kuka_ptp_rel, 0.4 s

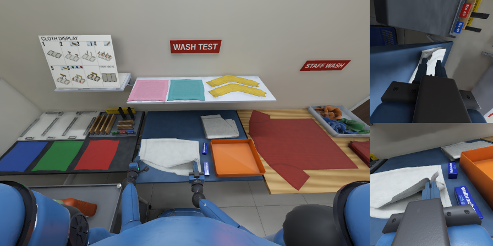R joints -45 -18 83 -97 -43 112, 436 -69 855, 97 3 -23, 3 -100 0, 4. L joints 26 -15 86 56 -19 26, 484 341 824, 87 11 -48, 48 6 88, 24. Torso joints 766. Base. Head 0 50. Camera 108 0 1688, 64 0 -77, 0 -100 0

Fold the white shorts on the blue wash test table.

R: PTP_REL {A1 0.12, A2 0.16, A3 -0.16, A4 0.04, A5 0.13, A6 -0.09}
R: GRIP(2.5)
L: PTP_REL {A1 -1.75, A2 -3.27, A3 14.94, A4 -31.01, A5 -16.53, A6 31.10}
